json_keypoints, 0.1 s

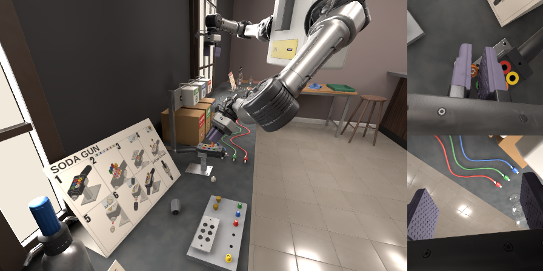R 326 -402 510, 4 3 -100, 47 -88 -1, 94. L 397 130 206, 64 26 -72, 38 -93 0, 12. Base. Camera 517 824 549, -11 -90 -42, -99 11 1
{"right": {"points": [321.5, -405.5, 629.6, 299.6, -351.4, 510.3, 353.2, -452.0, 509.3]}, "left": {"points": [319.8, 98.8, 292.1, 403.0, 115.7, 205.9, 391.0, 145.1, 205.9]}, "base": [0.0, 0.0, 0.000]}

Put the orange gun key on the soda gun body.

{"right": {"points": [321.4, -405.8, 629.7, 299.5, -351.6, 510.4, 353.1, -452.2, 509.3]}, "left": {"points": [320.1, 53.8, 288.1, 402.4, 73.3, 201.9, 391.7, 98.8, 201.9]}}
